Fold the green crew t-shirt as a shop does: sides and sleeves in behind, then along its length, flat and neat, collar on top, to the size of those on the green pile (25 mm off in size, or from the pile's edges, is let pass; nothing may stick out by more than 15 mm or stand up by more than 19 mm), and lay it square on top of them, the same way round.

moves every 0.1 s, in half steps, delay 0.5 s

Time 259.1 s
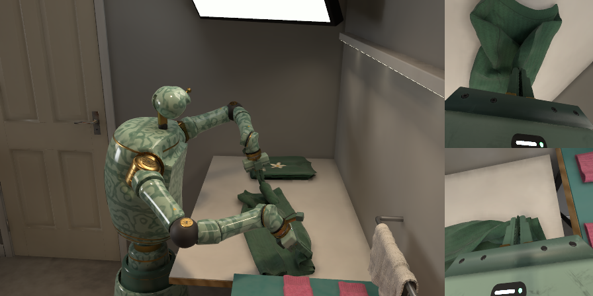C519 R573707564572570502502501400007e468665532 L541693680524597501595476520003e515626748

hold
hold
hold
hold
hold
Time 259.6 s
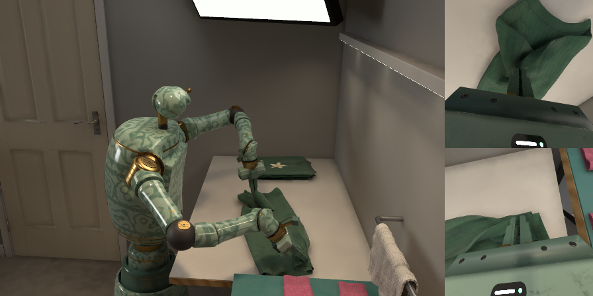C519 R570710564572570502502501400007e466666532 L535702679514599500595486528003e516630748

L498500500500500502500
hold
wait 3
R506494501500500498500 L508490501500502496500
R516488500 L519480504501502494500
R524480502500500496500 L529472507501502492500
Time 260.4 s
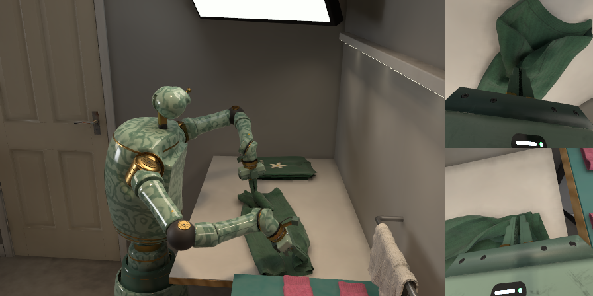C519 R571710564572570502502501400007e466667532 L535702679514599500595487528003e516630748

R528478503 L533468509501504492500
R530478503500500496500 L535466509501506490500
R532476503 L535464509501506490500
R532480503500500496500 L539466508501504490500
R532482501 L541470508501504488500
R530486501500500496500 L541472508503506488500
R530486503500500496500 L541472508503506488500
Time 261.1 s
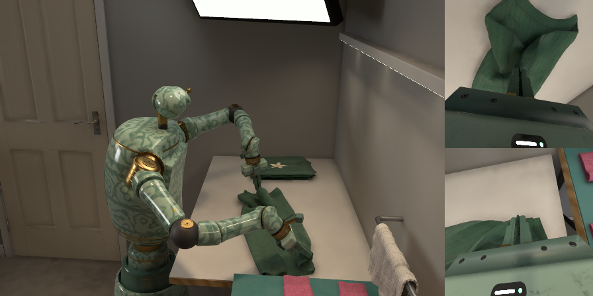C519 R576707565573568501502500400007e471666534 L541696681519598501595481525003e515627749

R530488503500500496500 L543474506503506488500
R530488503 L543474506501504488500
R524490502500500498500 L533478505501504490500
R518492500 L522484504501502492500
R508494499 L510492503
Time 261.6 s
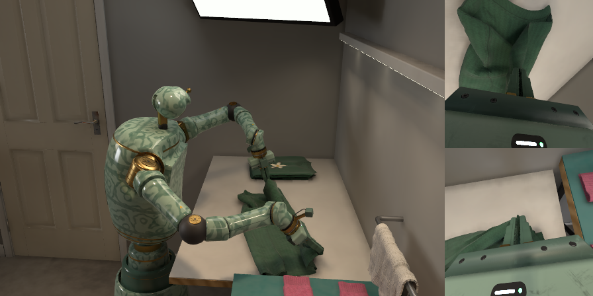C519 R585702565575566502502500400007e477665538 L552688683529596501594471519003e514625750

R502496500500500498500
hold
hold
L500498500500502500500
hold
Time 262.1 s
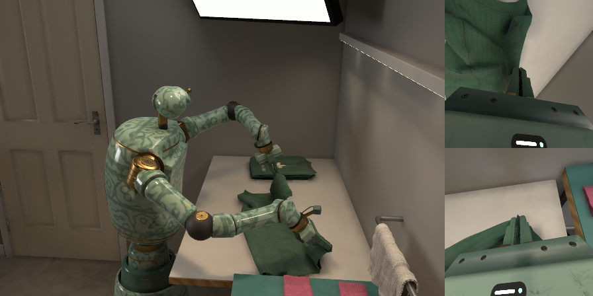C519 R591700566576565502502500400007e481664542 L560683684537593501592463516003e514624750

hold
hold
R504498502 L510496501
R510498501 L524494502
R516498500 L537490504
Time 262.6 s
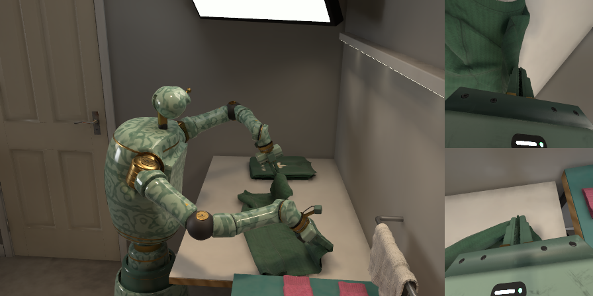C519 R592700566577564502502500400007e481664542 L561682684537593501592463515003e514625750

R518498500 L545488506
R518496500 L549486503
R518496500 L549488503
R520496500 L549488505
R520496502 L549486505
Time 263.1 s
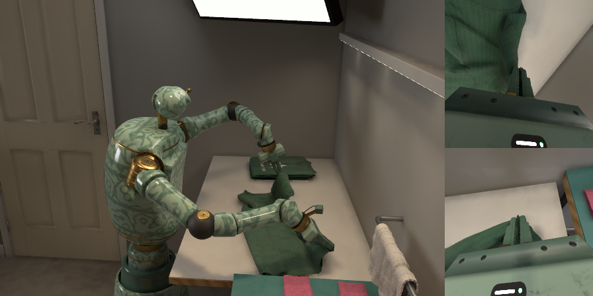C519 R594700566577564502502500400007e482664544 L566681685537593501592463515003e514625749

R520496502 L549486505
R520496500 L547488503
R520496500 L549488503
R518496500 L547486503e509496471
R516496500 L539488504
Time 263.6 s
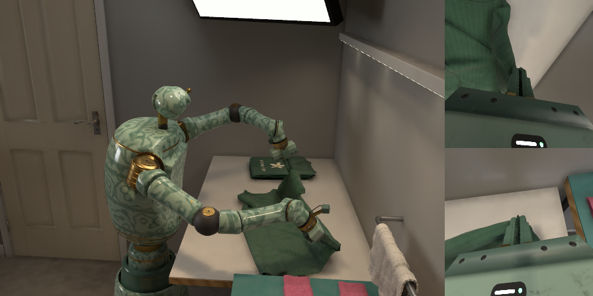C519 R599699566577564502502500400007e487663548 L579678686537593501592463515003e517626744

R510496499 L526490503
R504498502 L512496503
hold
hold
L498498500
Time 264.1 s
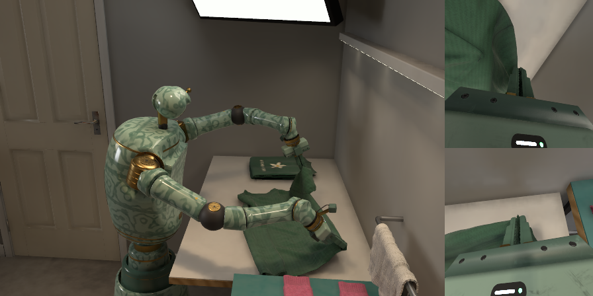C519 R605699566577564502502500400007e491661554 L591675687537593501592464515003e520626737

hold
R500500498
hold
hold
hold
hold
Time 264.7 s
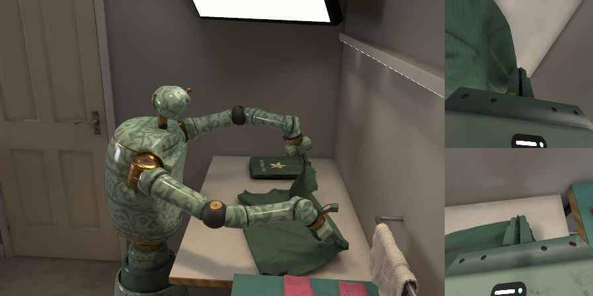C519 R605699566577564502502500400007e492661554 L593675688537593501592463515003e520627736

hold
R496498500 L496498500
R490496501500500496500 L486498499
R482494500499500490500 L472498499
R474492499501500486500 L455498496
R468490499500500484500 L447498495
R466488499500500482500 L443498496
R466490499500500482500 L443498498
